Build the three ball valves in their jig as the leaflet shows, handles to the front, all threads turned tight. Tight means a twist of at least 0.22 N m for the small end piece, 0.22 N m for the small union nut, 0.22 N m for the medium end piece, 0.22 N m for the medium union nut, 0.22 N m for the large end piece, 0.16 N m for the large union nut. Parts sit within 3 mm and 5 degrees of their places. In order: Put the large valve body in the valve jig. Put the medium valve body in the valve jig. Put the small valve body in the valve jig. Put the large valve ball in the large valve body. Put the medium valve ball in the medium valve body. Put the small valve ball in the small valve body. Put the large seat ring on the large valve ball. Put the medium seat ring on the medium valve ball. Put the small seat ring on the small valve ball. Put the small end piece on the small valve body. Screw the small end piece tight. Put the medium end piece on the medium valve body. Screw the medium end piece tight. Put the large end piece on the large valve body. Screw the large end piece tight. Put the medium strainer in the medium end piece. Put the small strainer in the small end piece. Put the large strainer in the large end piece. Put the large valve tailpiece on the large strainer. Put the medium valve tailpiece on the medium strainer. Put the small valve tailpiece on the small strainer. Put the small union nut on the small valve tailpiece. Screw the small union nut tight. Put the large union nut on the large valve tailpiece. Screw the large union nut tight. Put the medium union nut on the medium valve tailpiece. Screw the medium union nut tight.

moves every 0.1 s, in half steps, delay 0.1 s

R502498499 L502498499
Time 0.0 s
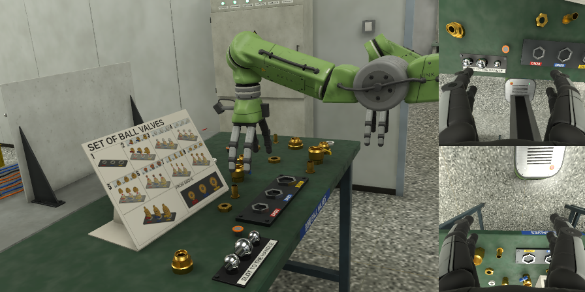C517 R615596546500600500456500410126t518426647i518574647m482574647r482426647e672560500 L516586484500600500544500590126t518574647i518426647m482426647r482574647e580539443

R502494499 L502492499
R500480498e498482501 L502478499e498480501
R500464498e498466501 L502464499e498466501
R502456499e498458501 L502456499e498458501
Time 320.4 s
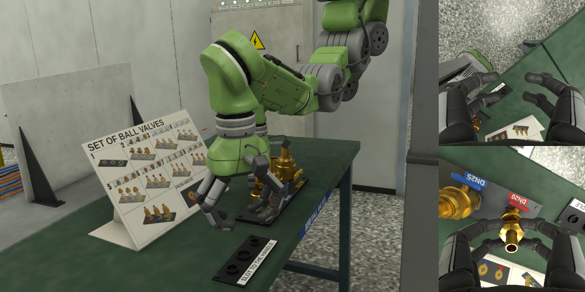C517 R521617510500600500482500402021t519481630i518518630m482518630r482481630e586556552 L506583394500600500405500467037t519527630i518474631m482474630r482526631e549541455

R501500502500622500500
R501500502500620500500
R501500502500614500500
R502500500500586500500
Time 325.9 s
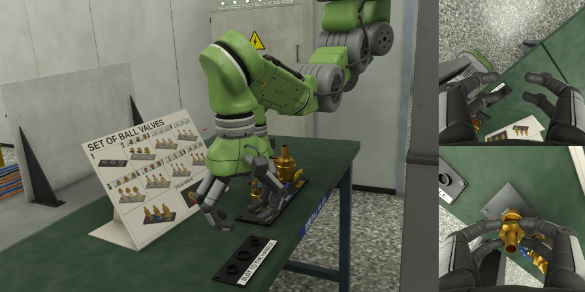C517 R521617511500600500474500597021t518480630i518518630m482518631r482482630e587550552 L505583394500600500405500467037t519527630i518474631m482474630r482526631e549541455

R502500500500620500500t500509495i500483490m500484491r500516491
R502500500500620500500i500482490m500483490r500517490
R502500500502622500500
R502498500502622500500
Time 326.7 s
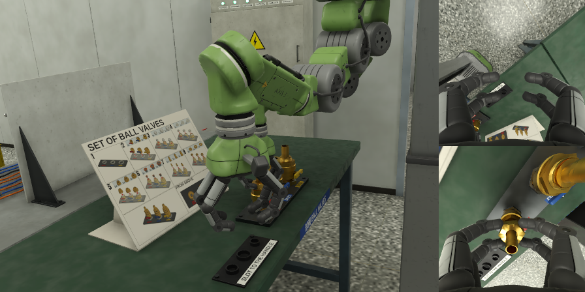C517 R522617511500600500600500508021t518480630i518518631m482518631r482482630e587554552 L505583394500600500405500467037t519527630i518474631m482474630r482526631e549541455

R502498500500620500500
R502498500500622500500
R502498500500622500500
R502498500500620500500
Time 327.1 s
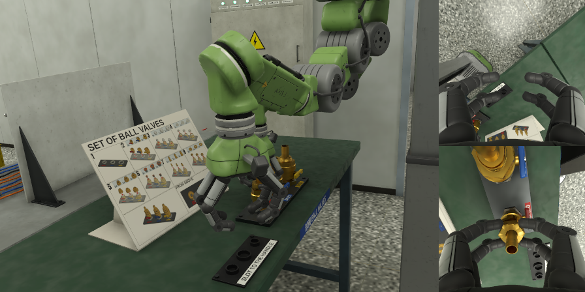C517 R522617510500600500570500428021t518480630i518518631m482518631r482482630e587555552 L505583394500600500405500467037t519527630i518474631m482474630r482526631e549541455

R502498500500620500500
R502498500500620500500
R502498500500620500500
R502498500500620500500
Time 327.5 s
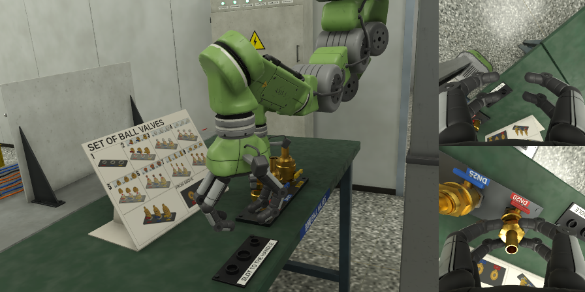C517 R521617510500600500490500401021t518480630i518518631m482518631r482482630e587557552 L505583394500600500405500467037t519527630i518474631m482474630r482526631e549541455

R502498500500622500500
R502498500500622500500
R504498501500614500500
R504498501500584500500
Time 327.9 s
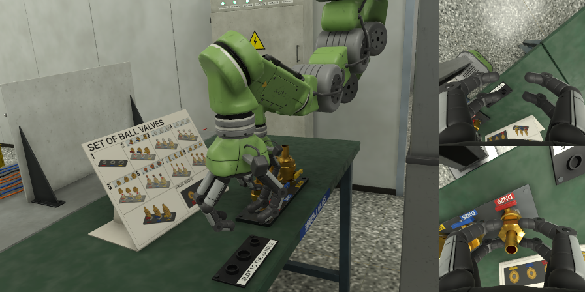C517 R521617510500600500416500445021t518480630i518517631m482518630r482481630e587558552 L505583394500600500405500467037t519527630i518474631m482474630r482526631e549541455

R504498501500550500500
R504498501500522500500t501508496i500484491m500486492r500515492
Rt501506497i500487493m500488494r500512494
hold
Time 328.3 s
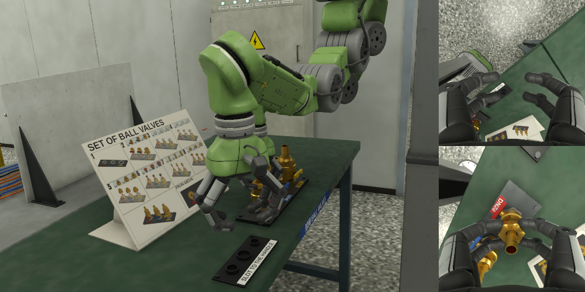C517 R521617511500600500401500485021t518480630i518518631m482518631r482482630e587558552 L505583394500600500405500467037t519527630i518474631m482474630r482526631e549541455

hold
Rt500503499i500493497m500494497r500507497
R504498501500498500500t499500500i500499500m500499500r500501500
R504498501500496500500t500499500i500501500m500501500r500499500
R504500501500490502500t500498500i500502500m500502500r500498500
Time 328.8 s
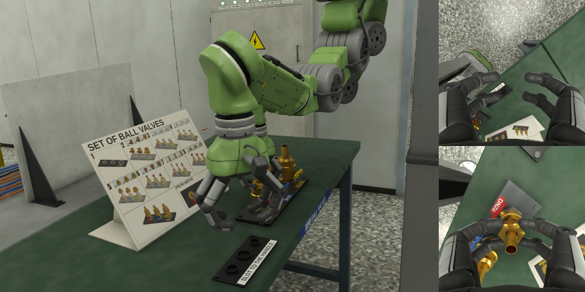C517 R521617511500600500401500484021t519481630i518518631m482518631r482481631e587558552 L505583394500600500405500467037t519527630i518474631m482474630r482526631e549541455

R502500500500472502500t500497500i500503500m500503500r500497500
R502498500500448500500t500496500i500503500m500503500r500497500
R502498500500420500500t500496500i500506500m500506500r500495500
R502500500500400500500m500504500
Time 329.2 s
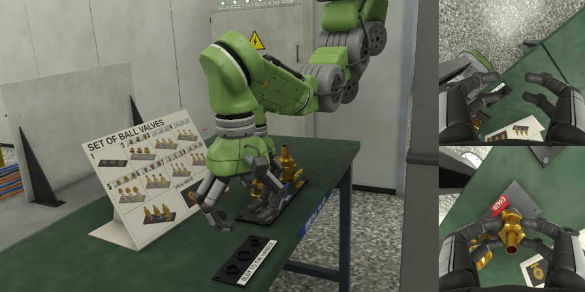C517 R521617510500600500407500464027t519478630i518521631m482521631r482479631e587558552 L505583394500600500405500467037t519527630i518474631m482474630r482526631e549541455

R502500500500390500500
R501498502500386500500t500499501
R503498503500386500500
R504498501500386500500
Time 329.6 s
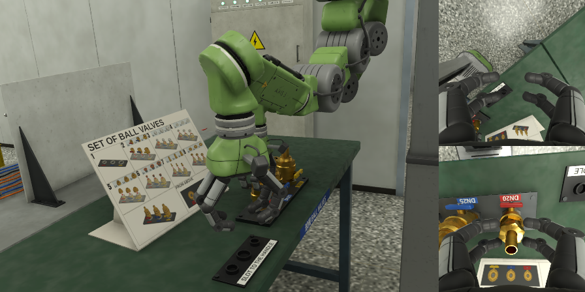C517 R521617510500600500458500409034t519475630i518525631m482525631r482475631e587557552 L505583394500600500405500467037t519527630i518474631m482474630r482526631e549541455

R502498500500386500500e499486498
R502500500500386500500
R502500500500388500500
R502498500500388500500
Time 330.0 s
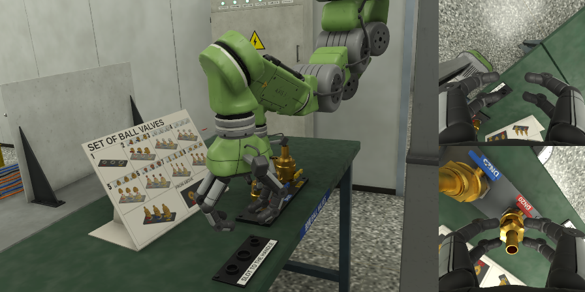C517 R521617511500600500539500408035t519474631i518526631m482525631r482475631e587555552 L505583394500600500405500467037t519527630i518474631m482474630r482526631e549541455

R504498501500386500500
R504498501498386500500
R502500500498386500500
R501498502500386500500
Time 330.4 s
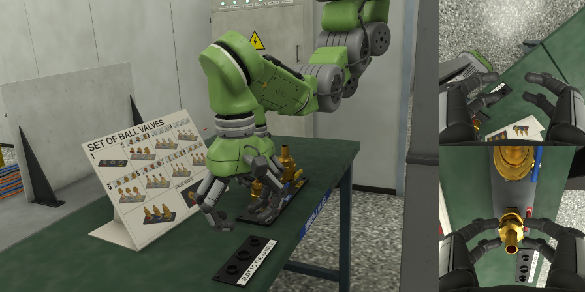C517 R522617510500600500594500467035t519474631i518526631m482525631r482475631e587554552 L505583394500600500405500467037t519527630i518474631m482474630r482526631e549541455

R503500503500386500500
R502498500500388502500
R502498500500388502500
R502498500500386500500
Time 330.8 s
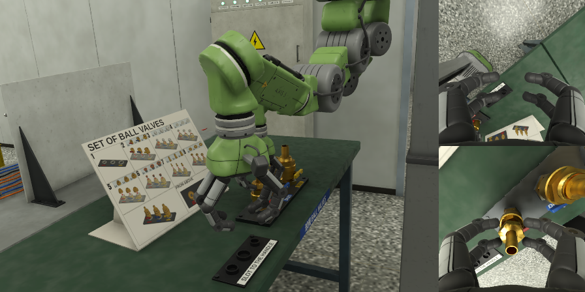C517 R521617511500600500588500547035t519474631i518526631m482525631r482475631e587552552 L505583394500600500405500467037t519527630i518474631m482474630r482526631e549541455

R504500501500386500500
R502498500498386500500
R502498500500386500500
R501498502500388500500
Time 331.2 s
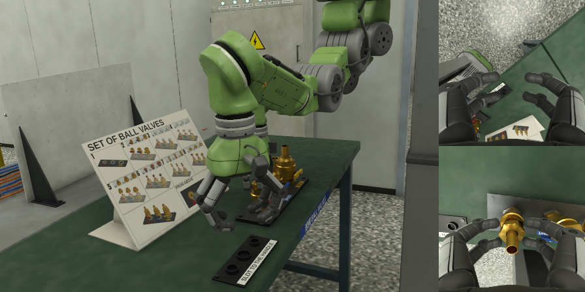C517 R522617510500600500524500597035t519474631i518526631m482525631r482475631e587551552 L505583394500600500405500467037t519527630i518474631m482474630r482526631e549541455

R504500501500388500500
R502498500500394500500
R502498500500432500500
R502500500500474500500
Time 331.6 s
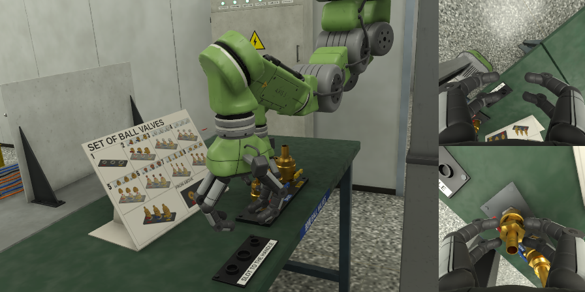C517 R521617510500600500447500585035t519474631i518526631m482525631r482475631e587549552 L505583394500600500405500467037t519527630i518474631m482474630r482526631e549541455

hold
hold
R503498503t500504500i500497500m500497500r500503500
R503498503498502500500t500506500i500491500m500495500r500505500
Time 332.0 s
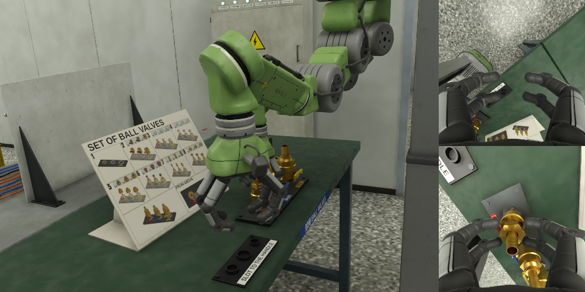C517 R521617510500600500437500578035t519475631i518526631m482525631r482475631e586549552 L505583394500600500405500467037t519527630i518474631m482474630r482526631e549541455

Ri500494500m500495500r500505500
R502498500500502500500i500494500m500495500r500505500
Rt500502500i500495500m500495500r500505500
R502498500500508500500m500495500r500505500
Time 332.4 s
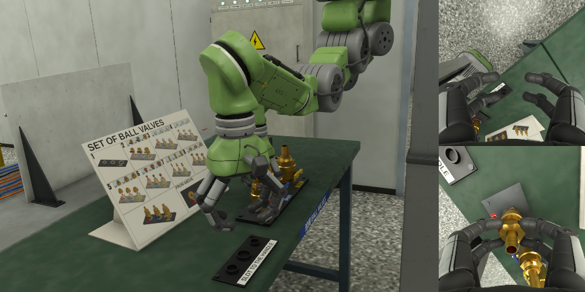C517 R521617511500600500438500579023t519480631i518519631m482520631r482480631e587549552 L505583394500600500405500467037t519527630i518474631m482474630r482526631e549541455

R502498500500532500500t499500500i500499500m500500499
R504498501500562500500t500502498i500493496m500493496r500506497
R504500501500592502500t500507495i500487492m500486492r500513492
R502500500500612502500t500511493i500481488m500481489r500517489
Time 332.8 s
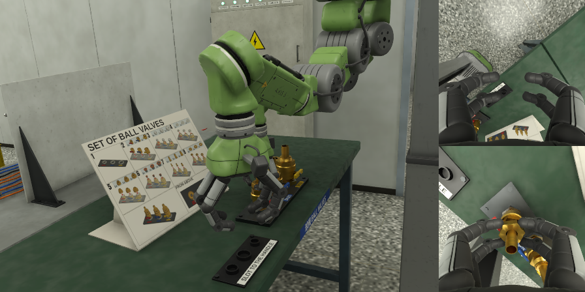C517 R521617511500600500466500594021t518480631i518518631m482519631r482482631e587549552 L505583394500600500405500467037t519527630i518474631m482474630r482526631e549541455

R502498500500618500500t500510494i500482489m500482490
R502498500500620500500
R502498500502620500500
R502498500502620500500
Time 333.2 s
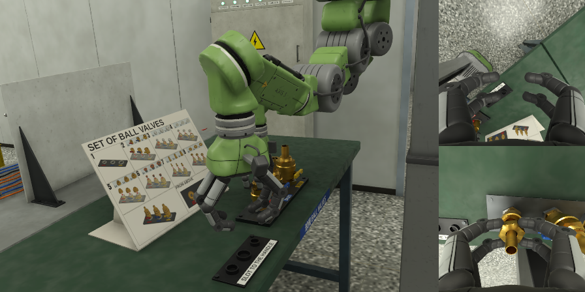C517 R522617511500600500549500587021t519481630i518517631m482519631r482482631e587552552 L505583394500600500405500467037t519527630i518474631m482474630r482526631e549541455

R502498500500620500500
R502498500500622500500
R502498500500622500500
R502498500500620500500
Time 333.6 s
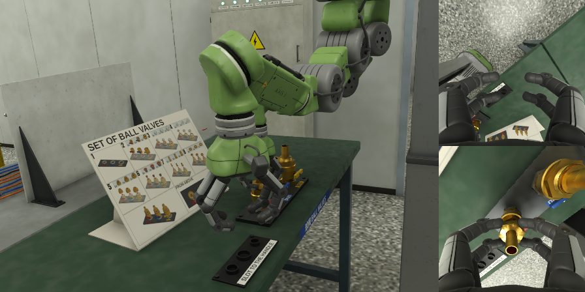C517 R522617511500600500598500517021t519481630i518517631m482519631r482482631e587553552 L505583394500600500405500467037t519527630i518474631m482474630r482526631e549541455

R502498500500620500500
R502498500502620500500
R502498500502620500500
R501498502500620500500
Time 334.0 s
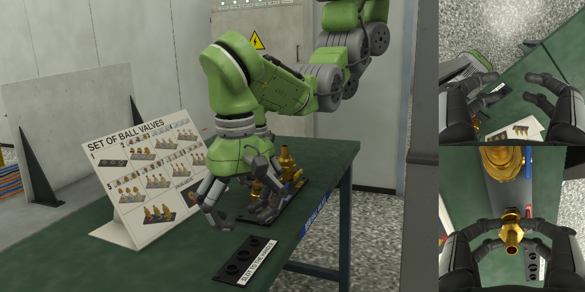C517 R521617510500600500576500435021t519481630i518517631m482519630r482482631e587555552 L505583394500600500405500467037t519527630i518474631m482474630r482526631e549541455

R501498502500622500500
R501498502500622500500
R502498500500620500500
R504498501500620500500
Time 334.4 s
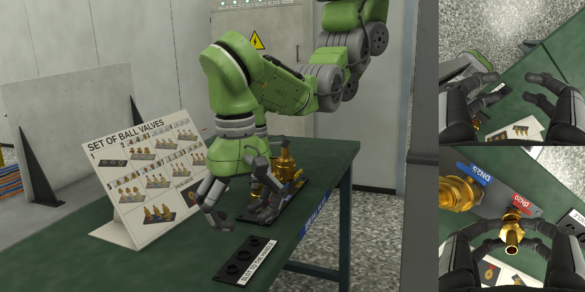C517 R521617510500600500499500400021t519481630i518517631m482519630r482482631e587556552 L505583394500600500405500467037t519527630i518474631m482474630r482526631e549541455

R504498501500620500500
R504498501500620500500
R504498501500620500500
R504498501500614500500
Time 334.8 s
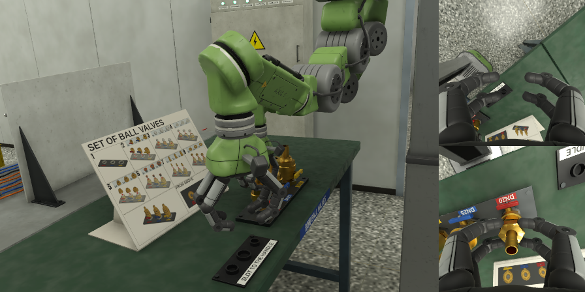C517 R521617511500600500422500437020t519481630i518517631m482518630r482482631e587558552 L505583394500600500405500467037t519527630i518474631m482474630r482526631e549541455

R504498501500582500500
R504498501500546500500
R504498501500518500500
hold
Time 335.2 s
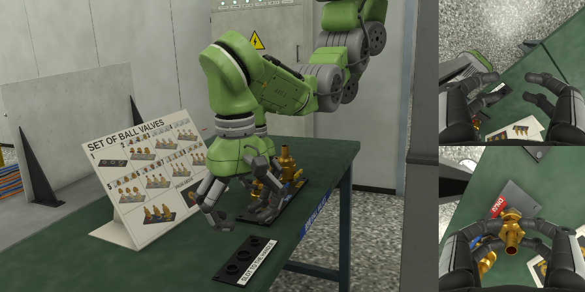C517 R521618511500600500401500484021t519481630i518517631m482519630r482482631e587558552 L505583394500600500405500467037t519527630i518474631m482474630r482526631e549541455

hold
Rt500507496i500485491m500486493r500514492
R504498501500498500500t500502499i500495498m500495498r500505498
R504498501500496500500t500499500i500501500m500501500r500499500
R504498501500490500500t500498500
R502498500500472500500t500497500i500502500m500502500r500498500
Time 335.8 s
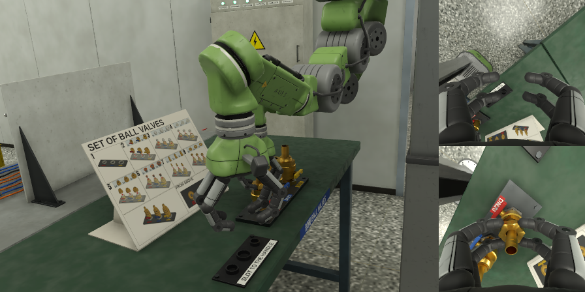C517 R521617511500600500402500482022t519480630i518518631m482519631r482482631e587558552 L505583394500600500405500467037t519527630i518474631m482474630r482526631e549541455

R502498500500448500500t500497500i500503500m500503500r500497500
R502498500500420500500t500495500i500507500m500506500r500493500
R504500501500400500500i500507499m500505500
R502500500500390500500i500506499r500495499
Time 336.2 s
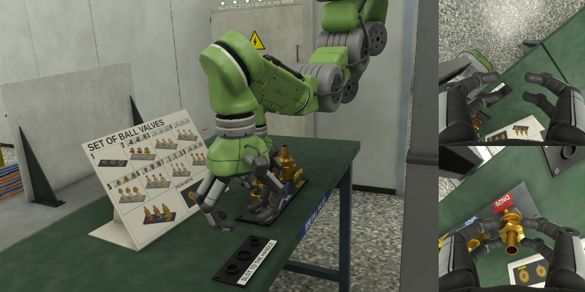C517 R522617511500600500419500441031t519476630i518523632m482523631r482477631e587558552 L505583394500600500405500467037t519527630i518474631m482474630r482526631e549541455

R502498500500386500500t499500500i500502499r500499499
R501498502500386500500i500499500
R501498502500386500500r500501500
R502498500498386500500
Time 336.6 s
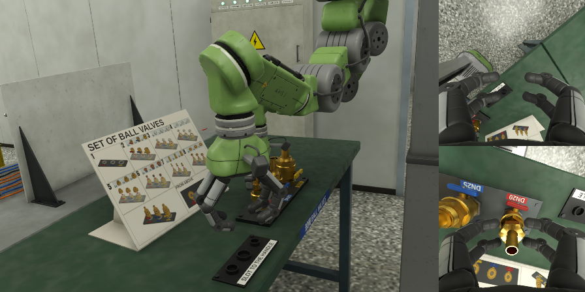C517 R521617511500600500489500401035t518475630i518526631m482525631r482474630e587557552 L505583394500600500405500467037t519527630i518474631m482474630r482526631e549541455

R504500501500386500500e498486500
R502500500500388500500
R502498500500386500500
R502498500500386500500
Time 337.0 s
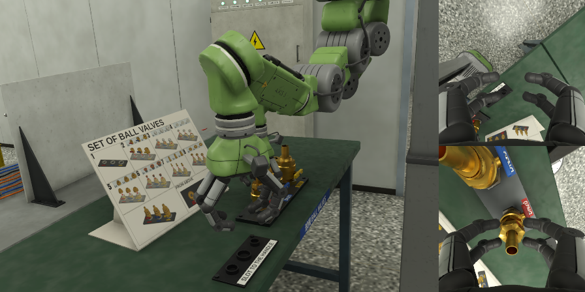C517 R521618510500600500566500425034t518475630i518525631m482525631r482475630e587555552 L505583394500600500405500467037t519527630i518474631m482474630r482526631e549541455

R502498500500388500500
R504500501500388500500
R503498503498386500500
R503498503498386500500
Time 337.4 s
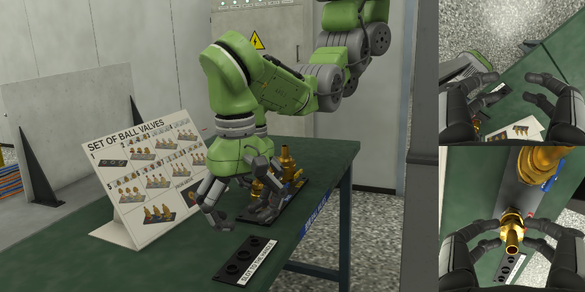C517 R522618510500600500600500498034t518475630i518525631m482525631r482475630e587553552 L505583394500600500405500467037t519527630i518474631m482474630r482526631e549541455

R502498500500386500500
R502500500500386502500
R502500500500386500500
R502498500500386500500
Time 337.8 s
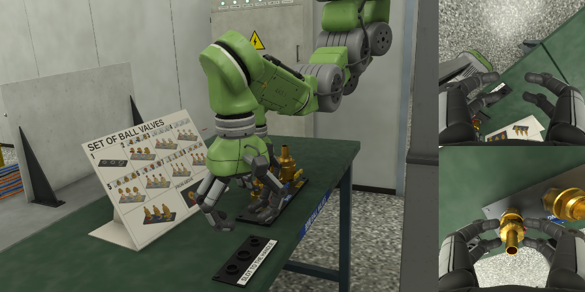C517 R522618511500600500569500572034t518475630i518525631m482525631r482475630e587552552 L505583394500600500405500467037t519527630i518474631m482474630r482526631e549541455

R502496500500386500500
R503498503498388500500
R504500501498388500500
R502500500500386500500
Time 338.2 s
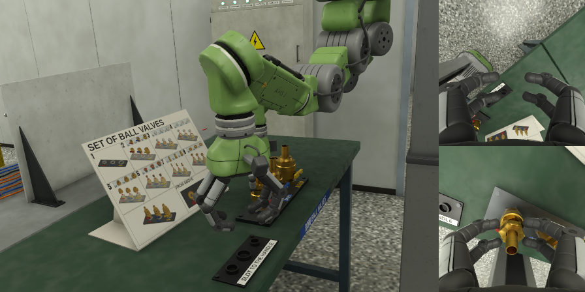C517 R521617511500600500493500600034t518475630i518525631m482525631r482475630e587550552 L505583394500600500405500467037t519527630i518474631m482474630r482526631e549541455

R502498500500394502500
R502498500500432500500
R503500503500474500500
hold
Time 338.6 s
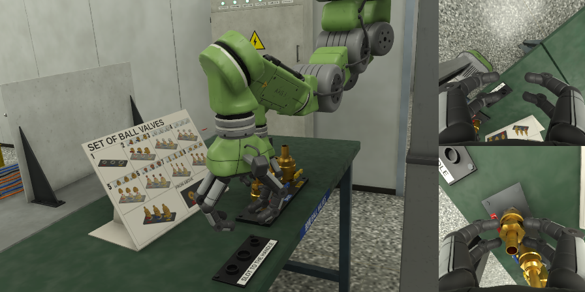C517 R521617510500600500437500578034t518475630i518525631m482525631r482475630e587549552 L505583394500600500405500467037t519527630i518474631m482474630r482526631e549541455

R502498500
R502498500t500502500i500497500m500497500r500503500
Rt500508500i500495500m500491500r500508500
R502500500500502500500t500510500i500495500m500495500r500510500
R502498500t500503500i500495500m500495500r500505500
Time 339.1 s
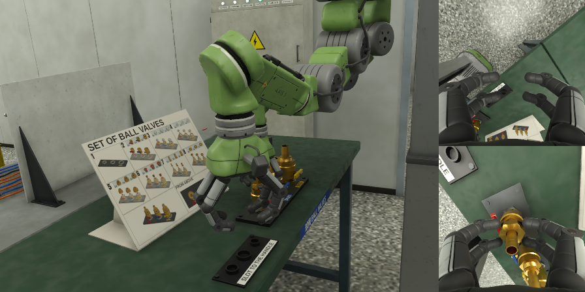C517 R521617511500600500437500577029t518477630i518523631m482523631r482477630e587548552 L505583394500600500405500467037t519527630i518474631m482474630r482526631e549541455

R501498502500502500500t500496500i500495500m500499500r500504500
Rt500496499i500499499r500501499
R501500502500502500500t500502498i500494496m500492496r500508496
Rt500508496i500489493m500487493r500513493
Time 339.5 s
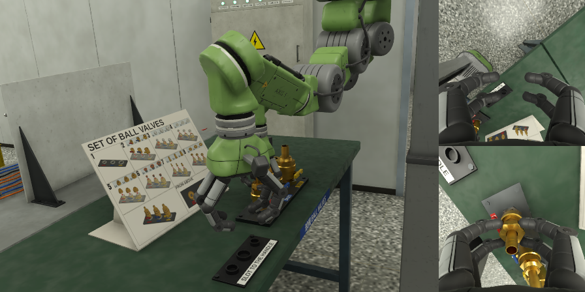C517 R521617511500600500438500578024t518478631i518518631m482520631r482482631e587548552 L505583394500600500405500467037t519527630i518474631m482474630r482526631e549541455

R502498500500506500500t500511495i500484491m500482490r500519490
R502498500500532500500t500508497i500486493m500485492r500516492
R502498500500562502500t500506497i500489494m500487493r500513493
R502498500500592502500
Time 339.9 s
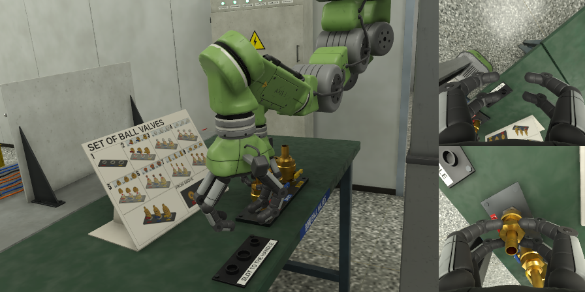C517 R521617511501600500446500584022t518480630i518518630m482519631r482482631e586549552 L505583394500600500405500467037t519527630i518474631m482474630r482526631e549541455

R502498500500610500500i500488494m500486493r500514493
R502498500500618500500t501508496i500486493m500485492r500516492
R502498500500620500500t501509495i500484491m500483490r500518490
R502498500502620500500m500482490
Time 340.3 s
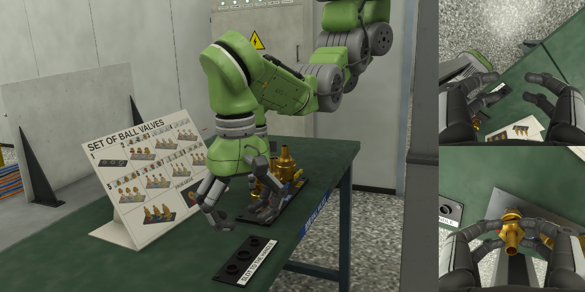C517 R521617511500600500517500598022t518480630i518518630m482519631r482482631e587551552 L505583394500600500405500467037t519527630i518474631m482474630r482526631e549541455

R502498500502620500500
R502498500500622500500r500519490
R502498500500618500500t499508496
R502498500502598500500
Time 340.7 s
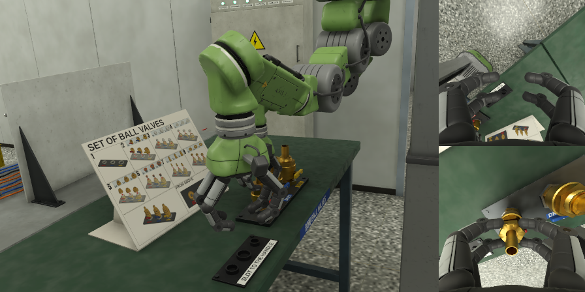C517 R521618510500600500587500549021t519481629i518518630m482519631r482482631e587553552 L505583394500600500405500467037t519527630i518474631m482474630r482526631e549541455

R502498500502578500500
R502498500500566500500
R502498500500560500500
R502498500500556500500
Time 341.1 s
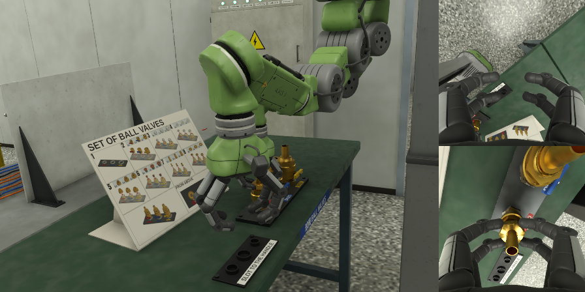C517 R521618510500600500599500489021t518481630i518518630m482519631r482482631e587554552 L505583394500600500405500467037t519527630i518474631m482474630r482526631e549541455

R502498500500556500500
R502498500500558500500
R502498500500558500500
R502498500500556500500
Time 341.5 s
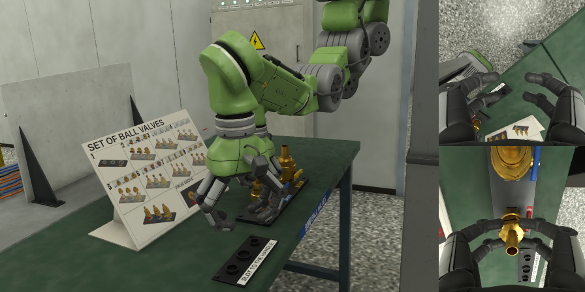C517 R521618510500600500586500449021t518481630i518518630m482519631r482482631e587555552 L505583394500600500405500467037t519527630i518474631m482474630r482526631e549541455

R502498500500556500500
R502498500500558500500
R502498500500558500500
R502498500500558500500
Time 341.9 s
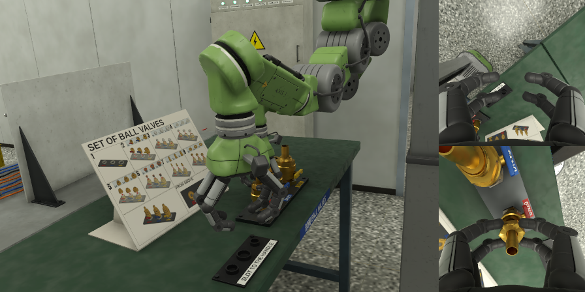C517 R521618510500600500558500419021t518481630i518518630m482519631r482482631e587556552 L505583394500600500405500467037t519527630i518474631m482474630r482526631e549541455

R502498500500556500500
R502498500500556500500
R502498500500558500500
R502498500500560500500
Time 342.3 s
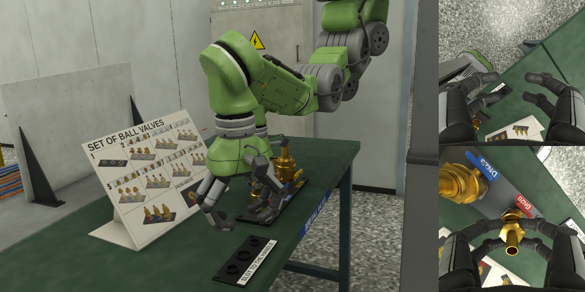C517 R521618510500600500521500402021t518481630i518518630m482519631r482482631e587556552 L505583394500600500405500467037t519527630i518474631m482474630r482526631e549541455

R502498500500556500500
R502498500500544500500
R502498500500530500500
R502498500500494500500
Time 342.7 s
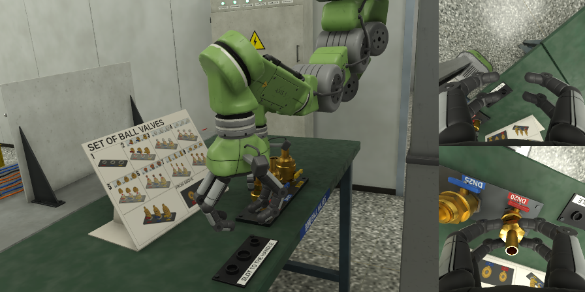C517 R521618510500600500484500401021t518480630i518518630m482519631r482482631e587557552 L505583394500600500405500467037t519527630i518474631m482474630r482526631e549541455

hold
hold
hold
hold
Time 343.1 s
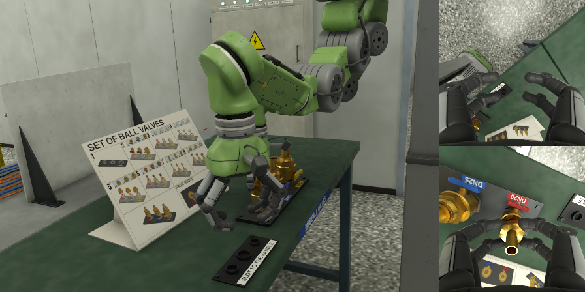C517 R521618510500600501487501401021t518480630i518518630m482519631r482482631e587557552 L505583394500600500405500467037t519527630i518474631m482474630r482526631e549541455

R504496501500504500500
R502494500498506500500
R502494500498508500500
R502494500500508500500
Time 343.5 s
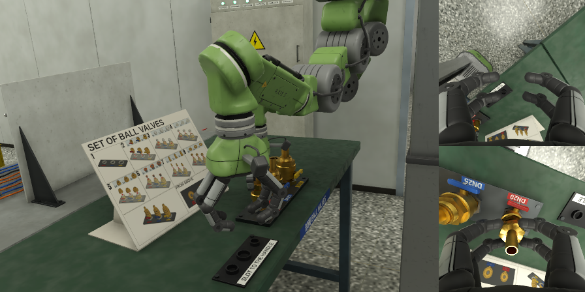C517 R521618510500600500484500401021t518480630i518518630m482519631r482482631e587557552 L505583394500600500405500467037t519527630i518474631m482474630r482526631e549541455

R502494500500510502500
R502494500500510502500
R502494500500508500500
R504498501500498500500
